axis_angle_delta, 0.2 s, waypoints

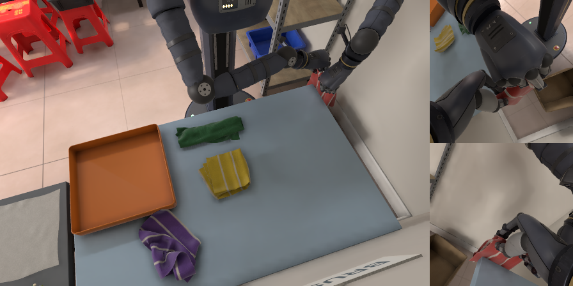R 258 310 86, 0 44 -90, -1 90 44, 1, tips 14 35 124, 24 51 126, 6 50 126, -10 43 56, -22 42 51. L 353 311 85, 0 43 -90, -1 90 43, 1, tips 15 -35 126, 25 -51 126, 7 -51 126, -10 -43 56, -22 -42 51. Base. Camera 829 -262 847, -44 10 -89, 28 96 -3

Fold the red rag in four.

right position: 0.0 -1.9 -0.8; rotation: 0.96 0.29 0.00 1.6; gripper: 0.0; thumb: 0.2 1.6 -0.5; index: -0.3 -0.7 -0.3; middle: -0.1 -0.9 -0.5; ring: 0.0 0.0 0.0; little: 0.1 -0.1 0.0
left position: 0.1 -1.9 -0.7; rotation: 0.99 0.15 -0.01 1.3; gripper: 0.0; thumb: 0.2 -1.9 -0.6; index: -0.3 1.0 -0.4; middle: -0.1 0.8 -0.4; ring: -0.1 0.0 0.0; little: 0.1 0.1 0.0
base: 0.0 0.0 0.0
